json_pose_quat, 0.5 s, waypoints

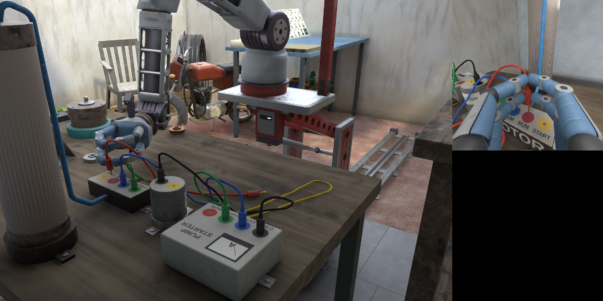R 975 75 100, 89 46 -2, 46 -89 1, 0, tips 18 -5 145, 18 8 146, -18 12 146, -18 -12 146. Camera 1405 702 395, -73 -57 -38, -61 80 -1
{"arm": {"position": [0.975, 0.075, 0.100], "rotation": [0.165, -0.691, -0.172, -0.682], "gripper": 0.000, "thumb": [0.018, -0.005, 0.145], "index": [0.018, 0.008, 0.146], "middle": [-0.018, 0.012, 0.146], "ring": [-0.018, -0.012, 0.146]}}

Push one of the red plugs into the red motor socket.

{"arm": {"position": [0.976, 0.074, 0.099], "rotation": [0.165, -0.692, -0.168, -0.682], "gripper": 0.004, "thumb": [0.018, -0.011, 0.146], "index": [0.018, 0.011, 0.147], "middle": [-0.018, 0.013, 0.146], "ring": [-0.018, -0.013, 0.146]}}
